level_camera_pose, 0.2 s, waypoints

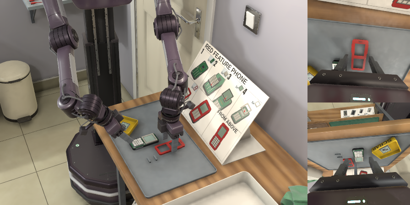R -98 1007 1103, 52 82 25, -44 0 90, 63. L 65 1055 1110, 0 100 1, 45 1 -89, 64. Camera 1083, 0 61 79, 100 0 0
R475752526552582525456500590063 L516764527500600501545501411064

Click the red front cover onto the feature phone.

L516766527500600501545501411064
